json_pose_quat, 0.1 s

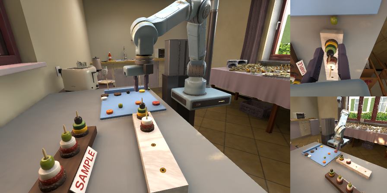R 394 -455 132, -4 -1 -100, -21 98 0, 30. Camera 903 -577 269, -92 22 -32, 24 97 -4
{"arm": {"position": [0.394, -0.455, 0.132], "rotation": [0.023, 0.107, -0.994, 0.003], "gripper": 0.030}}

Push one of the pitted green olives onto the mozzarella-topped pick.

{"arm": {"position": [0.378, -0.456, 0.098], "rotation": [-0.034, 0.063, -0.997, -0.002]}}
